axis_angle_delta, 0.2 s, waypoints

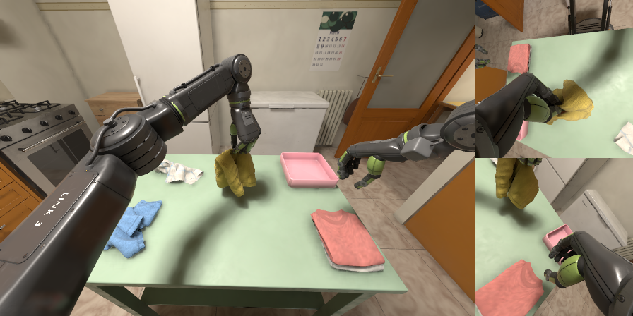R 427 -295 1014, 1 0 -100, 90 44 0, 24, tips 15 27 124, 21 66 126, 4 67 126, -13 67 121, -28 69 109. L 543 16 1031, 31 26 -91, 70 59 41, 0, tips 14 -40 125, 21 -51 126, 4 -50 125, -13 -48 122, -28 -49 109. Base. Camera 110 0 1306, 81 2 -58, 2 -100 0

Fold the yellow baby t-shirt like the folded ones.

right position: 0.0 0.0 0.1; gripper: 2.4; thumb: 0.0 0.0 0.0; index: 0.1 0.0 0.0; middle: 0.0 0.0 -0.1; ring: 0.0 0.0 0.0; little: 0.0 0.0 0.0
left position: 0.1 -0.1 0.0; rotation: 0.06 -0.04 -1.00 9.3; thumb: 0.7 -4.2 -2.4; index: -0.3 2.6 -1.3; middle: 0.0 1.1 -0.6; ring: 0.0 0.0 0.0; little: 0.0 -0.1 0.0
base: 0.0 0.0 0.0
